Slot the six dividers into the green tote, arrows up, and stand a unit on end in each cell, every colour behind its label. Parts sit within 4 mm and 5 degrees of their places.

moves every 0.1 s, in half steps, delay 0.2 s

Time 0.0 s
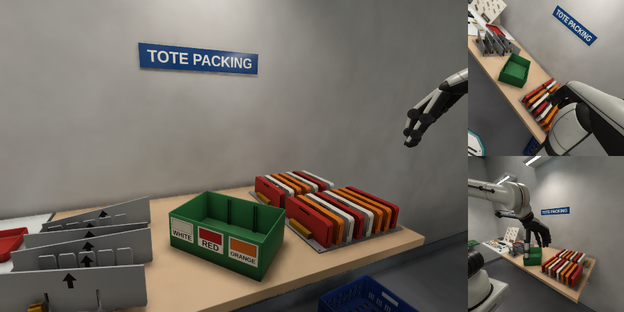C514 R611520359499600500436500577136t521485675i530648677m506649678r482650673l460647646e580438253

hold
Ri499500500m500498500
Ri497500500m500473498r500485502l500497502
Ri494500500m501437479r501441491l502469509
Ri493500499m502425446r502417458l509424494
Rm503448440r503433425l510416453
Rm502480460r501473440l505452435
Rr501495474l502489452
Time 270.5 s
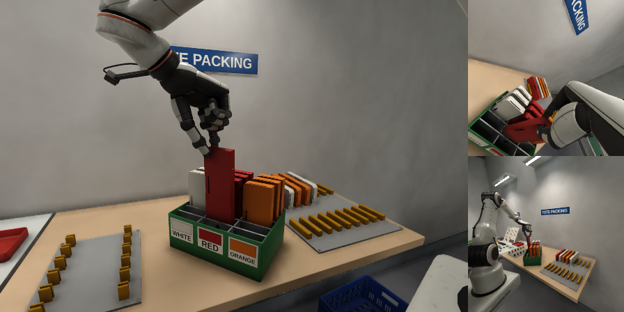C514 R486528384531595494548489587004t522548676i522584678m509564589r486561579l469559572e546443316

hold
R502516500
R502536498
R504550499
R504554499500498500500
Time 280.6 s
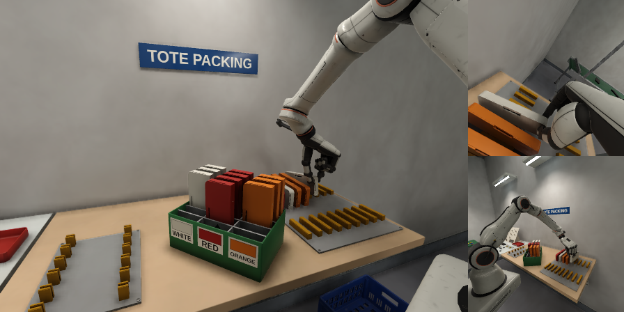C514 R579570460499600507594498533005t521548676i523585678m509563595r486558584l470558576e573454356

R475434565513500506500
R473448575513500504500
R473460575513500504500
R475470567513498504500
R482466550510498504500
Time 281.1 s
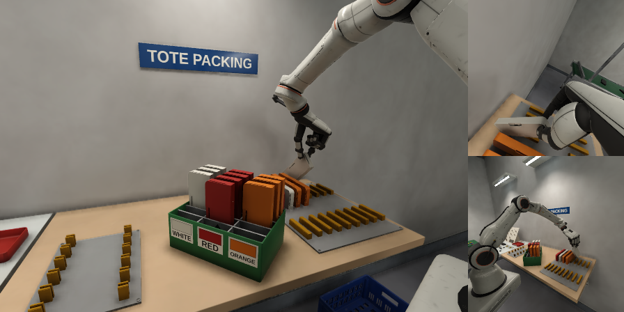C514 R572552478495598519594499533005t521548676i523585678m509563592r486559583l469559575e573454356

R489448529506500501500
R494434513
R497438506504500501500
R500458502
R500482500
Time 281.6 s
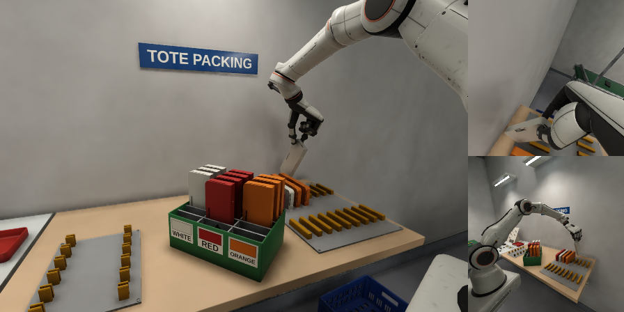C514 R568539489493597525594498533005t521548676i523585678m509563592r486559583l469559575e572459360

hold
hold
R501496496
R501482494t501512497i502488497m500500501l501499501
R499456492t502521493i503480493
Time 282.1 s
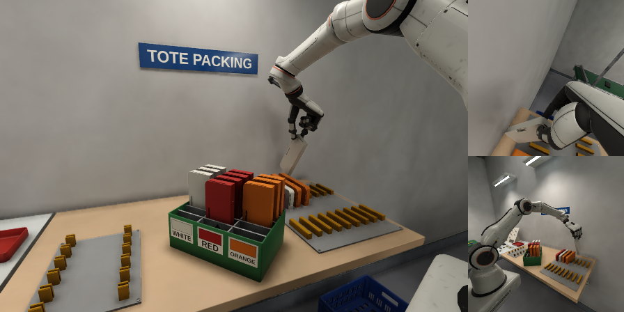C514 R568536489493597525594498533005t521548676i523585678m509563592r486559583l469559575e572458359

R500432478498498500500t502526491i504475491m500501499r500501499l500500499
R499418457496496497500m500501498r500501497l500501498
R496418440496494497500i504475490m500501498
R494424428495492495500t503525491m500500498r500501498l500501499
R491434419495492495500
